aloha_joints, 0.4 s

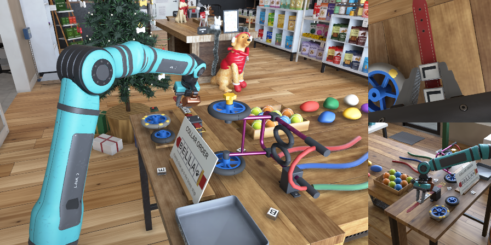R joints -49 19 88 26 66 119, 523 675 91, -20 38 -90, 97 21 -12, 32. Camera 378 -570 598, 11 89 -44, 99 -13 -1
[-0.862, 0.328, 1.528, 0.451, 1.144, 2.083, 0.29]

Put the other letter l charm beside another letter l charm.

[-0.849, 0.315, 1.546, 0.451, 1.147, 2.069, 0.00]
